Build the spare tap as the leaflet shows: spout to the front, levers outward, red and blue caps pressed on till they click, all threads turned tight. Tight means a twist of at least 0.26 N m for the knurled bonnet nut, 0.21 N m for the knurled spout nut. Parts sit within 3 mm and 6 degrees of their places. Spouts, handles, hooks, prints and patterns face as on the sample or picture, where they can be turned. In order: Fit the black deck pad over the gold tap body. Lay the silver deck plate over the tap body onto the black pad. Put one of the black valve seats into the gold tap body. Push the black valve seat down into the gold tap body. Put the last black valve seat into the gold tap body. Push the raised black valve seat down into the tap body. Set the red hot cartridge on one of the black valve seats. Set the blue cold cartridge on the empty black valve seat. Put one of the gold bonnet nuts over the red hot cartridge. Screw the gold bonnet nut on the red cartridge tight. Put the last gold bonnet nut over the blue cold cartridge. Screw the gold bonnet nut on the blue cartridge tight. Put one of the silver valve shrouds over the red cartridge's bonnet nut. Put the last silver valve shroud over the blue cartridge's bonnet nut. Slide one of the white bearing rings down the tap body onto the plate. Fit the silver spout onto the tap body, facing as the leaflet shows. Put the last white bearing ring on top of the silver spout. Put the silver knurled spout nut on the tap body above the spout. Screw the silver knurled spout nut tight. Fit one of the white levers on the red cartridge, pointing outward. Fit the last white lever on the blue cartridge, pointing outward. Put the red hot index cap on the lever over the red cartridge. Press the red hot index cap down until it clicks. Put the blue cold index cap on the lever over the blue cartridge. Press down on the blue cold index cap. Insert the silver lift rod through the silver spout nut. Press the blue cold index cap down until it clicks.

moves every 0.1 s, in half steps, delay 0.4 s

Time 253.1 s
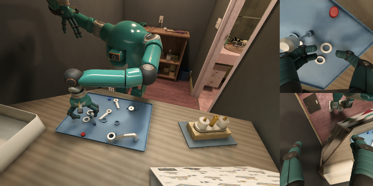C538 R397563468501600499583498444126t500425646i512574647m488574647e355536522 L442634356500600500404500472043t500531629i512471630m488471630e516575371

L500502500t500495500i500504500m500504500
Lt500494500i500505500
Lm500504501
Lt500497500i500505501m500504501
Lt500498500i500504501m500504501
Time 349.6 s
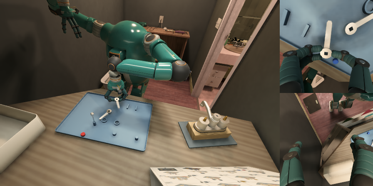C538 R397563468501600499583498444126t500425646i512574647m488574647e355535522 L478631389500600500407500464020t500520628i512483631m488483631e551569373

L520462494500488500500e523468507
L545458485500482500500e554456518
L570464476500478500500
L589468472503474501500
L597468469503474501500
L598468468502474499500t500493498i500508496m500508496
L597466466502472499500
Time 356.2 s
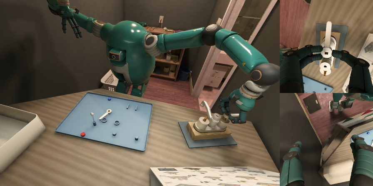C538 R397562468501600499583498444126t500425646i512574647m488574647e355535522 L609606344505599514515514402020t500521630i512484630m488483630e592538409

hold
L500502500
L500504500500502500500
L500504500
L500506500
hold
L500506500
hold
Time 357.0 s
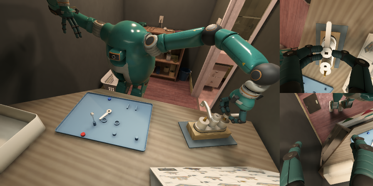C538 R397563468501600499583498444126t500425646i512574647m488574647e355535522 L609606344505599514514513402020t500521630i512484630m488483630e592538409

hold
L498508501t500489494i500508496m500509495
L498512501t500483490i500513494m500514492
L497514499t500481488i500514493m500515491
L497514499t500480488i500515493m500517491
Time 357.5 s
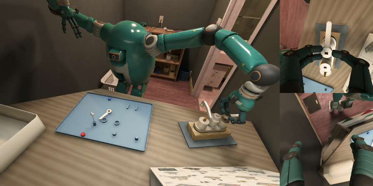C538 R397563468501600499583498444126t500425646i512574647m488574647e355535522 L609607344505599514514513402020t500521630i512484630m488483630e592538409

hold
hold
L497512499
hold
hold
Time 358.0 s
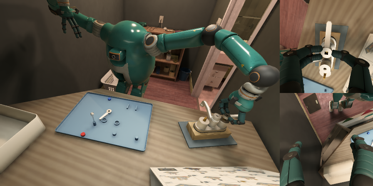C538 R397563468501600499583498444126t500425646i512574647m488574647e355535522 L609608344505599514514513402020t500520630i512484630m488483630e592538409

L497516499
L497518499501500502500
L497518499
L497514499499500503500
L498514501500500504500
L497514499
L497516499501500502500
L496516500501500502500
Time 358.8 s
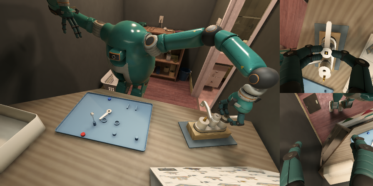C538 R397563468501600499583498444126t500425646i512574647m488574647e355535522 L609610344504599514514513402020t500520630i512484630m488483630e592538408

L496518500501500502500
L496522500502500503500
hold
Lt500480488i500516492
hold
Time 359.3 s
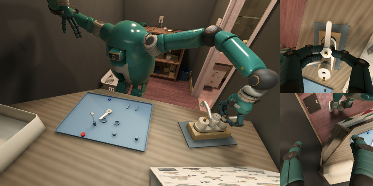C538 R397563468501600499583498444126t500425646i512574647m488574647e355535522 L609612344502599514514513402020t500520630i512484630m488483630e592539408

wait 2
L497510502
L497502502t500485492i500513494m500513494
L497500502t500494497i500505498m500505498
Lt500501500i500499500m500499500
Lt500502500i500498500m500498500
Lt500504500i500496500m500496500
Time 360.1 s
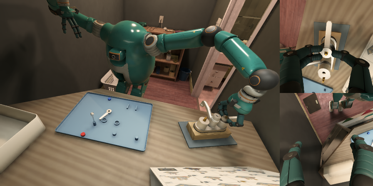C538 R397563468501600499583498444126t500425646i512574647m488574647e355536522 L609612344501599514515513402020t500520630i512484630m488483630e592539408

Lt500504500i500495500m500495500
Lt500504500i500494500m500495500
Lt500501500m500496500
hold
hold
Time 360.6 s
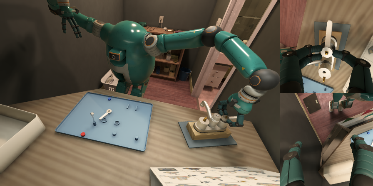C538 R397562468501600499583498444126t500425646i512574647m488574647e355535522 L609612345501599514514514402024t500523630i512482631m488481631e592539408

hold
hold
L500480500
L500456500t500502500i500497500m500497500
L500432500e504496509
L496418500i500498500m500498500
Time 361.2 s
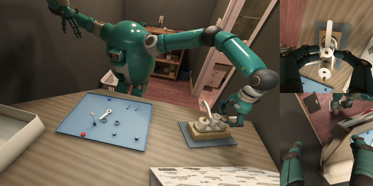C538 R397562468501600499583498444126t500425646i512574647m488574647e355535522 L609612345501599514514514402032t500525630i512476631m488476631e592539408

L476422503500494500500
L452440510497490499500
L424476515496488498500
L405508518499486498500
L398524518497484499500
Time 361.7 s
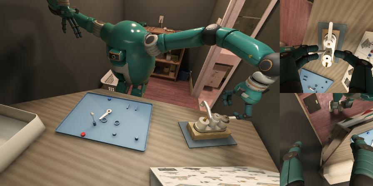C538 R397562468501600499583498444126t500425646i512574647m488574647e355535522 L608596345501599514515514402036t500527630i512474631m488474631e593538410

L398528518497484499500
L396526519498484501500e502502503
L396526519498484501500e501508494
L396526519497484499500
L396526519496484500500
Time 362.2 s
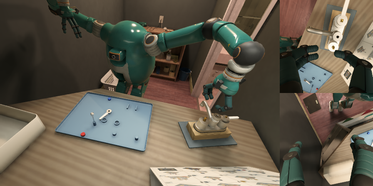C538 R397563468501600499583498444126t500425646i512574647m488574647e355535522 L585594349501599511527511404036t500527630i512474631m488474631e594532416

L396528519498484501500
L398526518498484501500
L398526518497484499500
L396526519496484500500
L396526519497484502500
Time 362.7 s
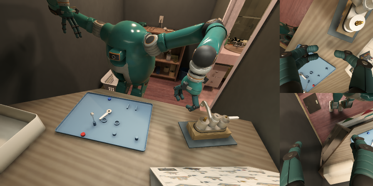C538 R397562468501600499583498444126t500425646i512574647m488574647e355535522 L556601355501600509541508409036t500527630i512474631m488474631e593533415

L399526520498484501500
L399526520497484499500
L396526519496484500500
L396526519497484502500e443546437
L396526519498484501500e431542437
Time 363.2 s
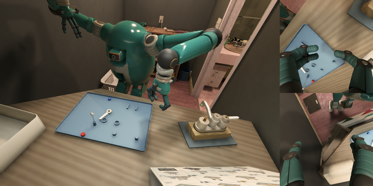C538 R397562468501600499583498444126t500425646i512574647m488574647e355535522 L528608360500600506554505416036t500527630i512474631m488474631e589541403

L396524519497484499500
L396526519496484500500
L398526518497484502500
L401526520497486502500
L412528518496486500500
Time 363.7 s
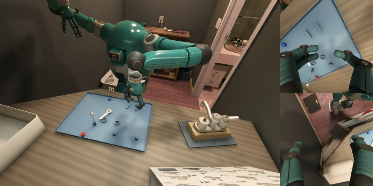C538 R397562468501600499583498444126t500425646i512574647m488574647e355535522 L500615365500600504566503425036t500527630i512474631m488474631e574554385

L430530514497488499500
L458532508498492501500
L479530504
L494520502500498500500
hold
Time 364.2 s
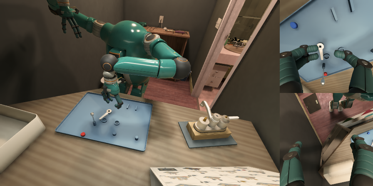C538 R397563468501600499583498444126t500425646i512574647m488574647e355535522 L474622371501600500576500434036t500527630i512474631m488474631e551565373

hold
hold
hold
L499514498498494501500
L496530498498488501500
L496538500501488502500
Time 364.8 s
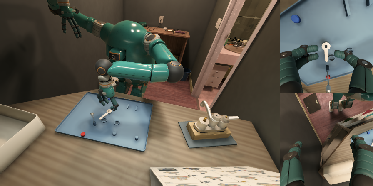C538 R397563468501600499583498444126t500425646i512574647m488574647e355535522 L470627371501600500578500437036t500527630i512474631m488474631e544570371

L497538499
L500534500500498500500
L500522500
L500512500
hold
